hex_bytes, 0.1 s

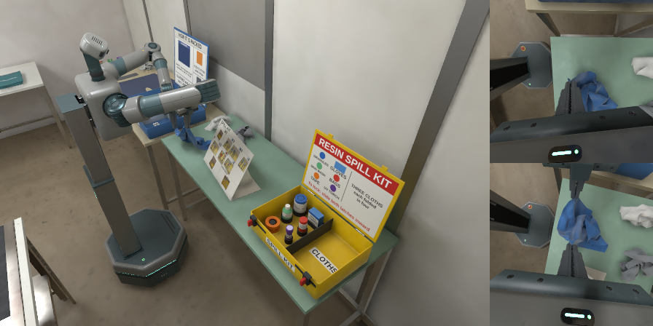R -389 1011 1633, -15 97 20, 79 0 61, 3. L -503 1090 1764, 0 100 0, 73 0 68, 2. Base. Camera 2094, -2 63 78, 100 4 0

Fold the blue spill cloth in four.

8258087B680A7D6802F6A84B82775880680E7DDFFF800800800
